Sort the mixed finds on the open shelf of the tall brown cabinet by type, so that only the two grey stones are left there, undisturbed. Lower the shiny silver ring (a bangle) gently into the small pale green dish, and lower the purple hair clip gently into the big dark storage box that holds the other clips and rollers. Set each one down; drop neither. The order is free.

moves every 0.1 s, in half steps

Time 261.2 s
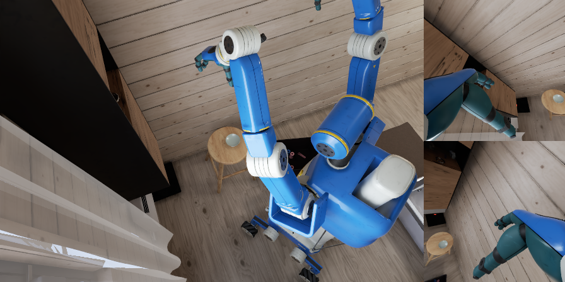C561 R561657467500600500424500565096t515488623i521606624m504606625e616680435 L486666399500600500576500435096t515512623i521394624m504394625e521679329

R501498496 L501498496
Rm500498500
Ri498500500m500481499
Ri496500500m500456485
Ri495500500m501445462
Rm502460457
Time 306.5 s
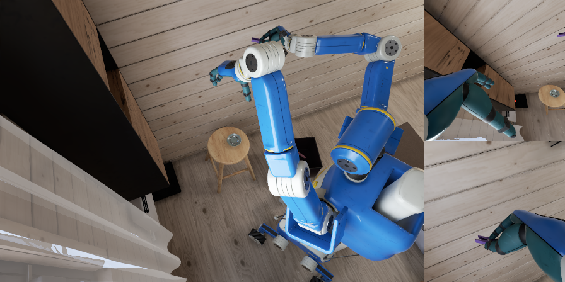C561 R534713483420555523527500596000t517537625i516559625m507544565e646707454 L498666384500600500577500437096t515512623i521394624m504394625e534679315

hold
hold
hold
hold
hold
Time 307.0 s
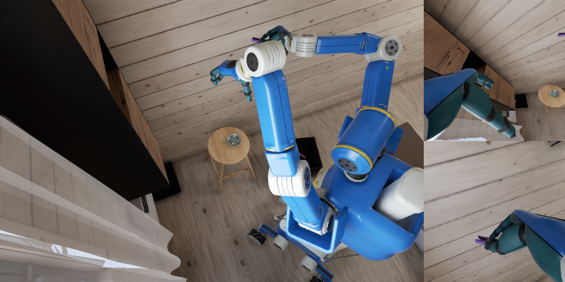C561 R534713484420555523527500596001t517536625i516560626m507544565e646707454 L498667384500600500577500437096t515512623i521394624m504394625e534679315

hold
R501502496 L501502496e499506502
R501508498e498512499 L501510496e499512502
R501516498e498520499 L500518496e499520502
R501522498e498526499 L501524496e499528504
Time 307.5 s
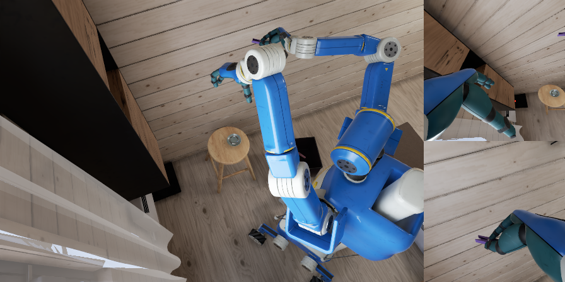C561 R534715484420555523527500596000t517537625i516559625m507544565e646709454 L499669384500600500577500437096t515512623i521394624m504394625e534681315

R501530496e497534501 L501530496e499534504
R501536496e497540501 L501538496e500542504
R501542496e497546501 L500544496e499546502
R501548498e499548502 L501548496e497548497
R500556496e499550502 L501556496e492548486
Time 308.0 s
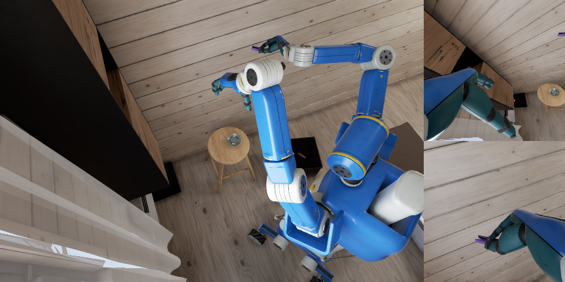C561 R534726484420555523527500596000t517537625i516559625m507544565e646719454 L499680384500600500577500437096t515512623i521394624m504394625e534691314

R500552496e499548502 L501552496e493548491
R501544496e497546501 L500546496e498546499
R501538498e498544499 L501542496e500546504
R501542498e498546499 L501544496e499546502
R501546498e497546501 L503546497e497548501
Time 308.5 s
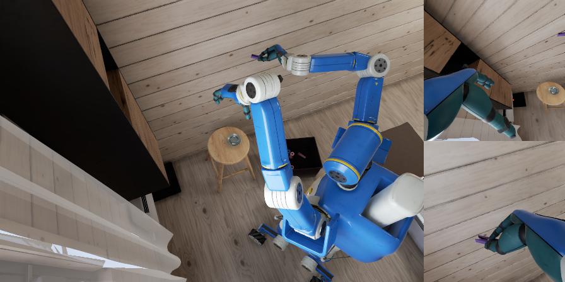C561 R534737483420555523527500596000t517537625i516559625m507544565e646731454 L499691384500600500577500437096t515512623i521394624m504394625e533702313

R501546496e499548502 L500546496e497548501
R501540496e498546499 L499542497e500546504
R501542496e498546499 L501544496e501546503
R501540498t500507497i501493498e498546499 L503542497e502548505
R501544498t500508497e497548501 L501544496e499548504
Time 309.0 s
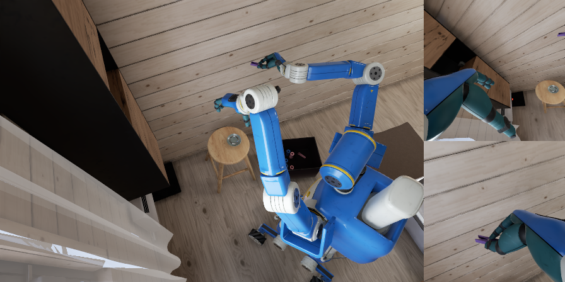C561 R534749483420555523527500596000t517537625i516559625m507544565e646743454 L499703384500600500577500437096t515512623i521394624m504394625e533714313

R501542498t500508497i501492498m500501499e497546501 L501542498e499546504
R501542498t500509497i501491497e497544501 L501542498e499544502
R501538496i501490497e498542499 L501540496e499544502
R501538496t501509497i502489496m500500499e498544499 L501540496e499544502
R501540496t501510497e498544499 L501542496e499546502
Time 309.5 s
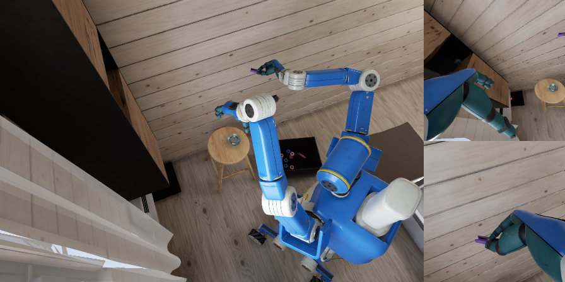C561 R534761483420555523527500596000t517538624i516559625m507545563e646754454 L499715384500600500577500437096t515512623i521394624m504394625e533725313

R501540498t501511496i502488496e498544499 L501542498e500544504
R501544498e498546499 L501544496e498546499
R501544498t501513496i502488496e497546501 L501544496e499546502
R501542496i502487496e498546499 L501542496e499548504
R501542496t500513496e498546499 L501544498e499546502
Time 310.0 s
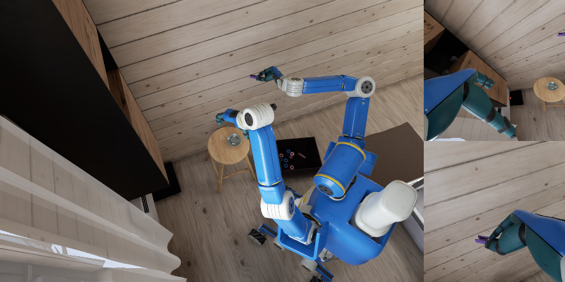C561 R534772483420555523527500596000t517538624i516559626m507545563e646765454 L499726384500600500577500437096t515512623i521394624m504394625e533736313

R501542498e497544501 L501544498e499546502
R501544498i502486495e497546501 L501544496e498546499
R501540498e498544499 L500540496e499546502
R501542496e498546499 L500544496e500546500
R501542498e498546499 L501544496e499546502
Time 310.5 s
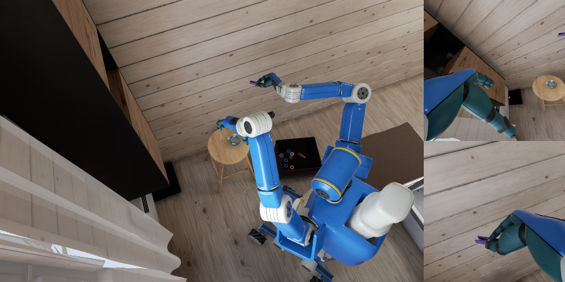C561 R534784483420555523527500596000t516538625i516559626m507545563e646776454 L499738384500600500577500437096t515512623i521394624m504394625e533747313

R501542498e497546501 L501544496e499546502
R501542498e497546501 L501542498e499546504
R500540496e497544501 L501540498e500544504
R501538496e498542499 L501540498e500544504
R501538498e498544499 L501540496e500544504
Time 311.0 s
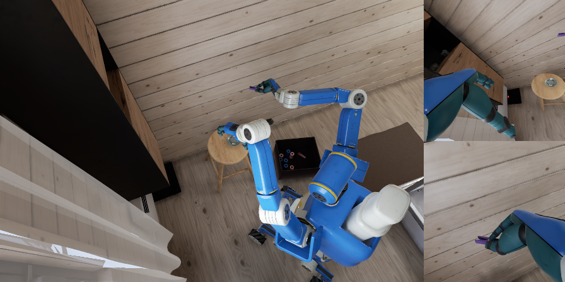C561 R534794483420555523527500596000t516538625i516559626m507545563e646787454 L499748384500600500577500437096t515512623i521394624m504394625e533758313

R501542498e498544499 L501542496e499546502
R501544498e498546499 L501544498e499546502
R501544498e498546499 L501544498e499546502
R501540498e497546501 L501542496e499546502
R501538498e498544499 L501540496e500546504
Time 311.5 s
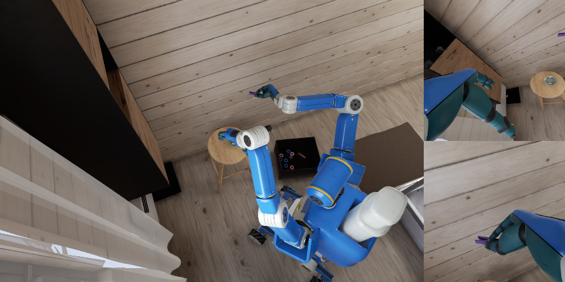C561 R534806483420555523527500596000t516538625i516559626m507545563e646798454 L499760384500600500577500437096t515512623i521394624m504394625e533770313

R501534496e496544499 L499534497e504546512
R501526498e496538499 L501528498e506540517
R501518498e498528499 L501520498e504528512
R501510498e498514499 L501512496e500516504
R501504496
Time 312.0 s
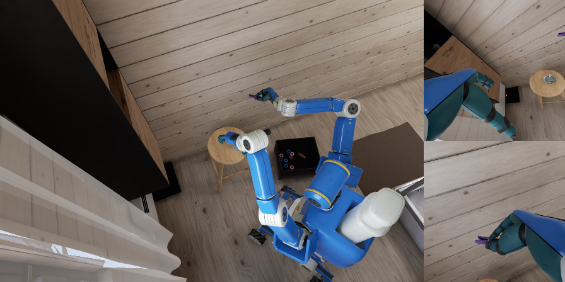C561 R534811483420555523527500596000t516538625i516559626m507545563e646806454 L499765384500600500577500437096t515512623i521394624m504394625e534778316

L501500496
hold
hold
R511520504500506500500
R525542514502512501500
R538568523504518501500
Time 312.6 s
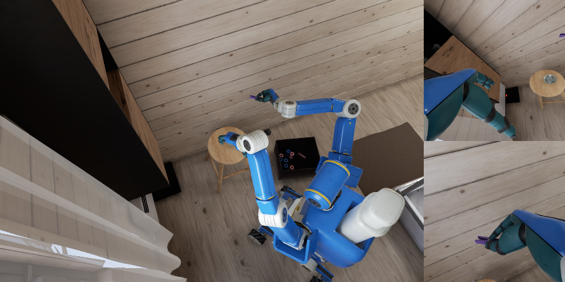C561 R535814484420555525530500596000t516538625i516559626m507545563e647808455 L499765384500600500577500437096t515512623i521394624m504394625e534778315

R548580527504522501500
R552590526502524501500
R555592525502526501500
R553594523502528501500t502513495
R553594518502528501500e505518508
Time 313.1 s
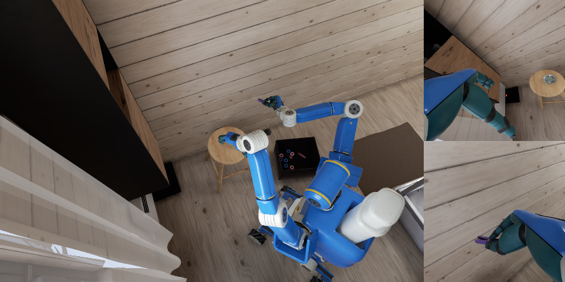C561 R549837492427553543550498587000t516538625i516559626m507545563e653815458 L499766384500600500577500437096t515512623i521394624m504394625e534778315

R553594514500528500500
R552592509500530500500
R553596507500530500500
R552596505500530500500
R553596501498532499500
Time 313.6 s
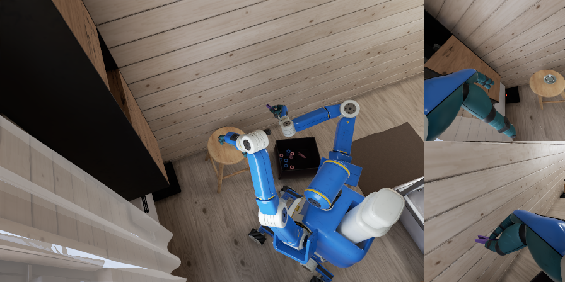C561 R563862495439553559569499572000t518538624i516559626m507545563e652820461 L499766384500600500577500437096t515512623i521394624m504394625e534778315

R553596497496532500500e469516514
R552596492496532500500e465516514
R553594490496532500500e462522515
R552596488496532500500e457530518
R552594488494532500500e459532517
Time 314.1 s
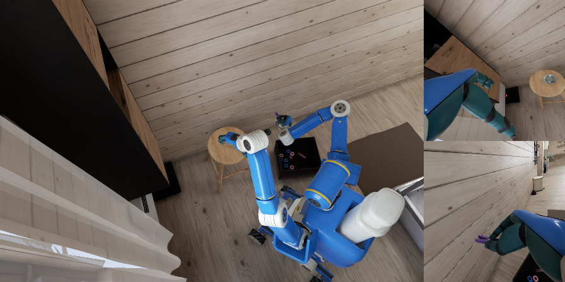C561 R576886494457554572586501551000t518538624i516559626m507545563e645825465 L499766384500600500577500437096t515512623i521394624m504394625e534778315

R552594488494534500500
R551592485493534502500t500512496
R551594485491534501500
R551594485491534501500
R553592486489534500500
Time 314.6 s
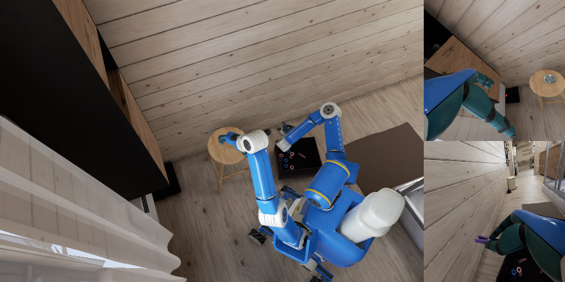C561 R589908492476558578596504527000t517538624i516559626m507545563e636836469 L499766384500600500577500437096t515512623i521394624m504394625e534778315

R553592486489534502500e481544510
R552592488489534502500e484546509
R552594488489534502500e488550508
R552592492486534503500e493550506
R553592495486534503500e496546505
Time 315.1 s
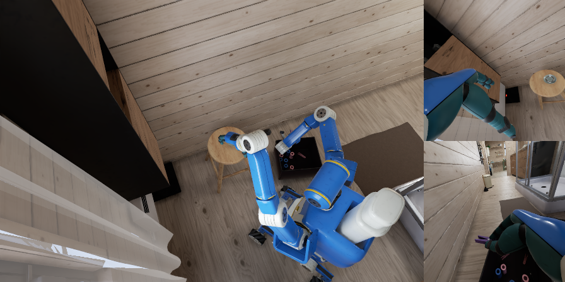C561 R604934488500566575600507494000t517538624i516559626m507545563e633848471 L499766384500600500577500437096t515512623i521394624m504394625e534778315

R553592497486534503500 Le499500502
R554594499486534503500
R554592504485534505500
R553590507485534505500
R553590512485534505500
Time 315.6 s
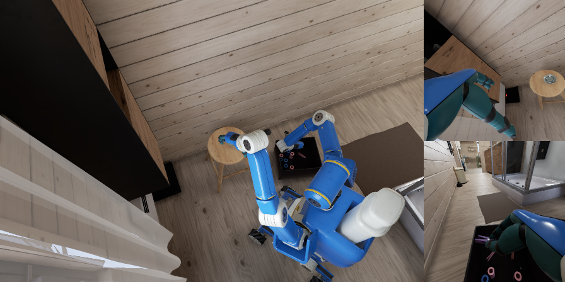C561 R618959488518575564593508464000t517538624i516559626m507545563e634860471 L499766384500600500577500437096t515512623i521394624m504394625e534778315

R550586515485532505500
R542570514488526504500
R531550510492518503500
R518526505
hold
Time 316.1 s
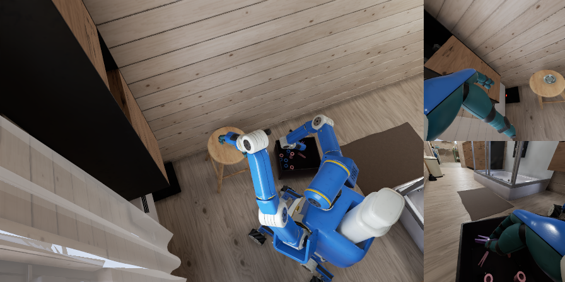C561 R627975491528580553584506446000t517538624i516559626m507545563e635870470 L499766384500600500577500437096t515512623i521394624m504394625e534778315

hold
R500496500500500500500
R500496500
Rt499512496
R506508496
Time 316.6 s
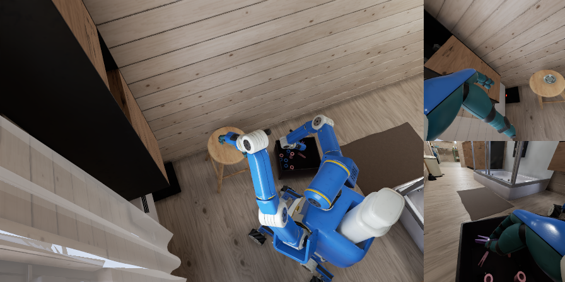C561 R627975491528580553584506446000t517538624i516559626m507545563e635870470 L499766384500600500577500437096t515512623i521394624m504394625e534778315

R512528490
R522552483
R528570478
R533578476
R535582475
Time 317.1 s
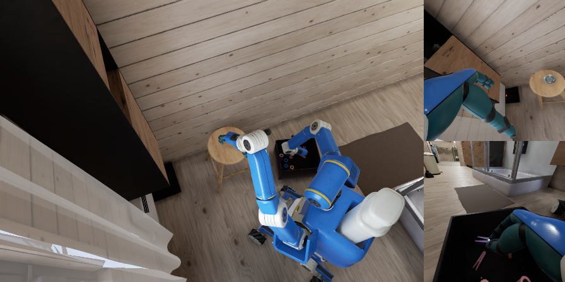C561 R633991486528580553584506446000t515538624i516559625m507545563e634880468 L499766384500600500577500437096t515512623i521394624m504394625e534778315

R533580476t502512496e486562480
R532580473
R531580475
R533584476
R527582480
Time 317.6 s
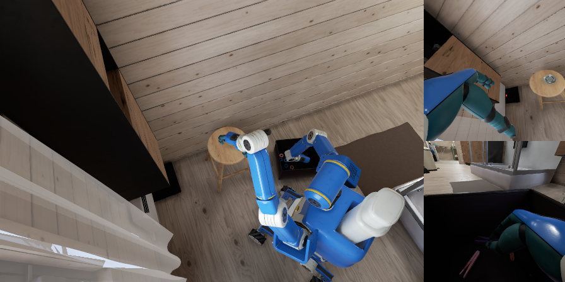C561 R641999481528580553584506446000t516538624i516558625m507545563e632896462 L499766384500600500577500437096t515512623i521394624m504394625e534778315

R525584480
R522576483
R518564486
R512542490
Rt502513496
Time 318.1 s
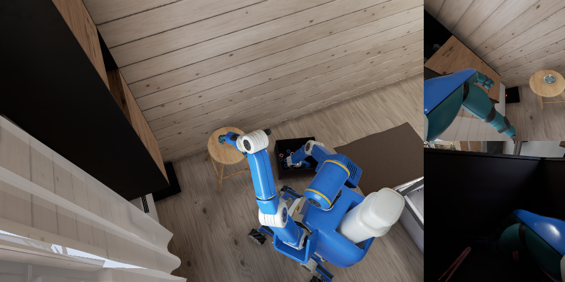C561 R646999477528580552584506446000t516538624i516558625m507545563e630912451 L499766384500600500577500437096t515512623i521394624m504394625e534778315

hold
hold
R500496500
hold
hold
R500498500
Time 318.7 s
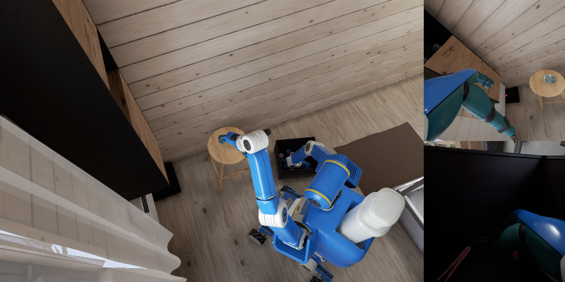C561 R646999477528580553584506446000t516538625i516558625m507545563e630913450 L499766384500600500577500437096t515512623i521394624m504394625e534778315

R500502500
R500506500
R500508500
R500508500
R500506500
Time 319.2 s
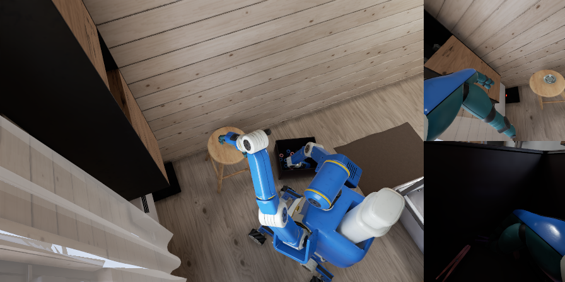C561 R646999477528580553584506446000t516538625i516558625m507545563e629915448 L499766384500600500577500437096t515512623i521394624m504394625e534778315

R500506500
R500506500
R501508498
R500508500
R498508499
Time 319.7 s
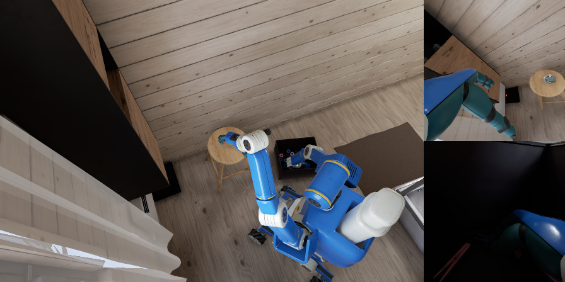C561 R646999477528580553584506446000t516538625i516558625m507545563e628918445 L499766384500600500577500437096t515512623i521394624m504394625e534778315

R498506499
R500506500
R500496500
hold
hold
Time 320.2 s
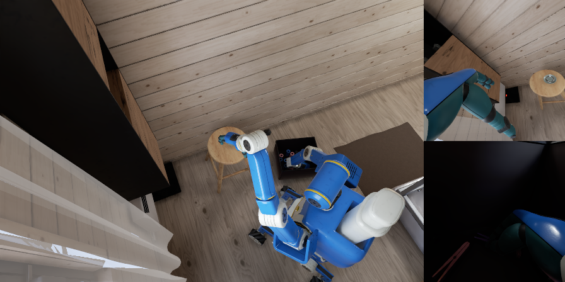C561 R646999477528580553584506446000t517538625i516558625m507545563e628919444 L499766384500600500577500437096t515512623i521394624m504394625e534778315

hold
hold
hold
Rt502510496i502490496
Rt501504499i501496499
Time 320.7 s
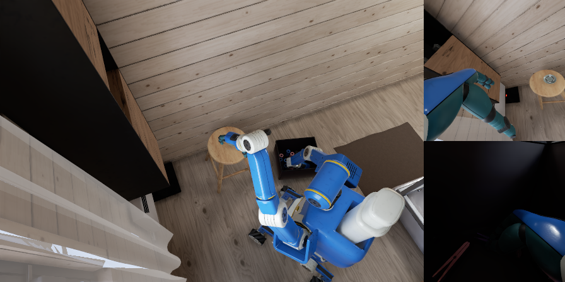C561 R646999477528580553584506446000t517539624i516557625m507545563e628919444 L499766384500600500577500437096t515512623i521394624m504394625e534778315

Rt500499500i500501500
Rt499497500i499503500
Rt499496500i499504500
Rt499488500i499510500m500498503
Ri500511500m500497505
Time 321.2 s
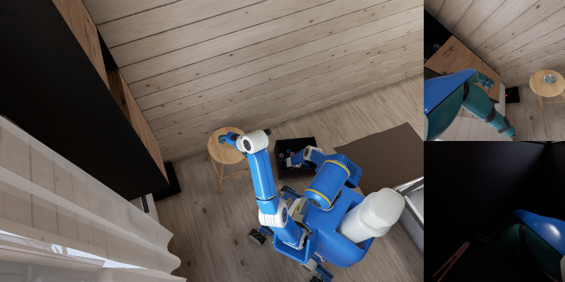C561 R646999477528580553584506446004t517534625i515561625m507545563e628919444 L499766384500600500577500437096t515512623i521394624m504394625e534778315

Rt499493500i500511500m499500505
Rt499499500i500508500m499500506
Rm500501506
Ri499503500m500500505
Ri499501500
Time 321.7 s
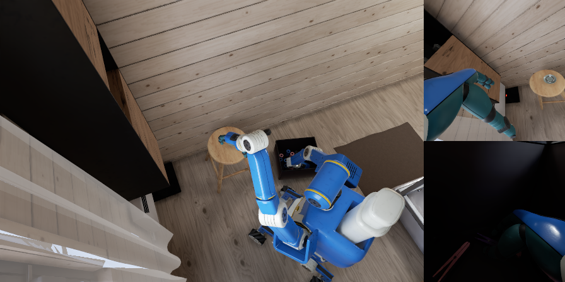C561 R646999477528580553584506446018t515526625i515573625m506543573e628919444 L499766384500600500577500437096t515512623i521394624m504394625e534778315

Ri499500500
R501496498i499499500
hold
R500494500i500498501
R501492503i500497501
R501482503
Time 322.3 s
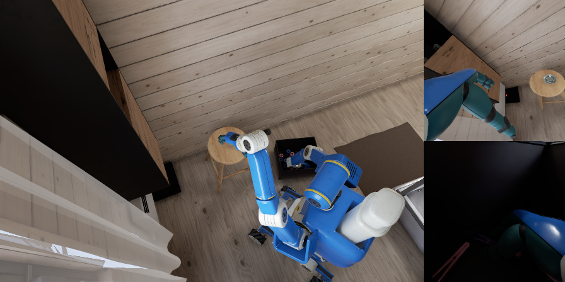C561 R646999477528580553584506446017t515526625i515572626m506543574e628918445 L499766384500600500577500437096t515512623i521394624m504394625e534778315

R500468500i500496500
R495454502
R492444505
R484428513
R476408519
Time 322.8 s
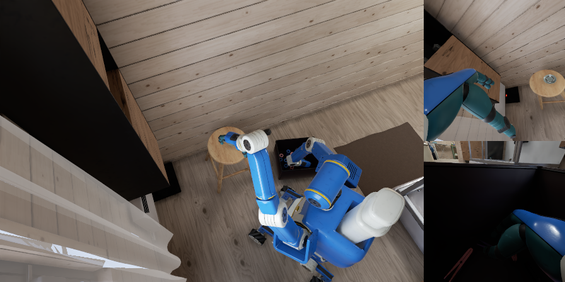C561 R644999478527580553584507446015t515526625i515568626m506543574e631907455 L499766384500600500577500437096t515512623i521394624m504394625e534778315

R472392523
R469386525498502499500
R469386525
R467386524
R467386524
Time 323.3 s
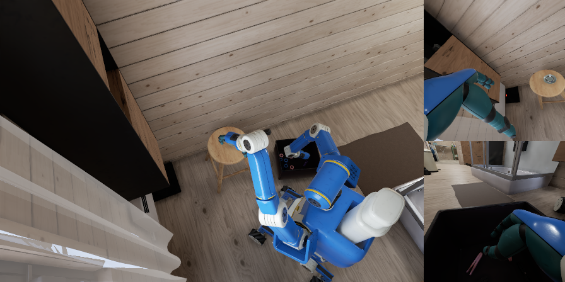C561 R637995484527581552584506446015t515526625i515568626m506543574e635884467 L499766384500600500577500437096t515512623i521394624m504394625e534778315

R467386524
R467388524
R469390525
R472404522
R479424516e505452504
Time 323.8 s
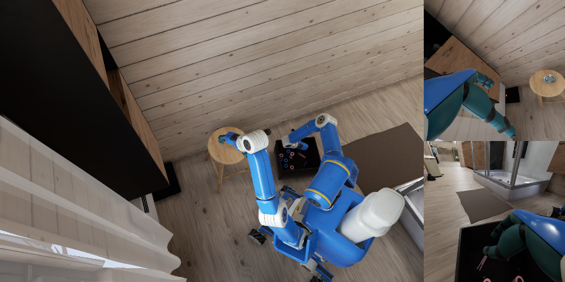C561 R629969490527581552584506446015t515526625i515568626m506543574e640865471 L499766384500600500577500437096t515512623i521394624m504394625e534778315

R488456508
hold
R500496500
hold
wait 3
R499496502
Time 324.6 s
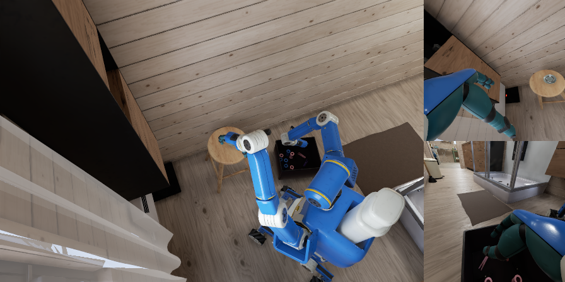C561 R628964491528581552584506446015t515526625i515568626m506543574e640862471 L499766384500600500577500437096t515512623i521394624m504394625e534778315

hold
hold
R498498499
hold
hold
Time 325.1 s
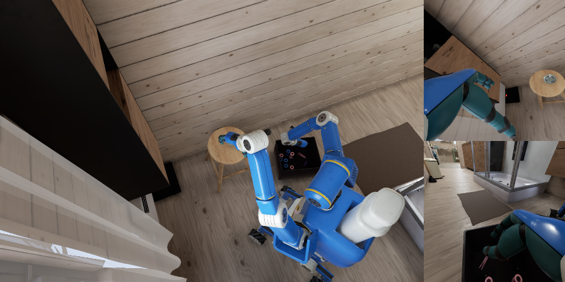C561 R627964491528581552584506446015t515526625i515568626m506543574e640862471 L499766384500600500577500437096t515512623i521394624m504394625e534778315

hold
hold
hold
hold
hold
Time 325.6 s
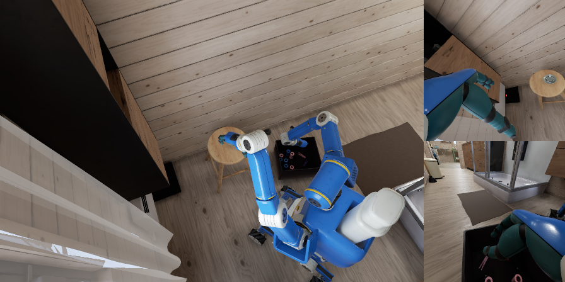C561 R627964491528581552584506446015t515526625i515568626m506543574e640862471 L499766384500600500577500437096t515512623i521394624m504394625e534778315

hold
hold
hold
hold
hold
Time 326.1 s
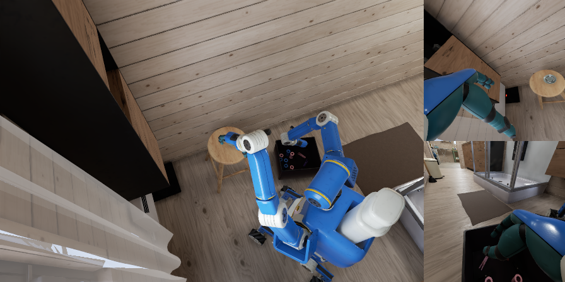C561 R627964491528581552584506446015t515526625i515568626m506543574e640862471 L499766384500600500577500437096t515512623i521394624m504394625e534778315

done
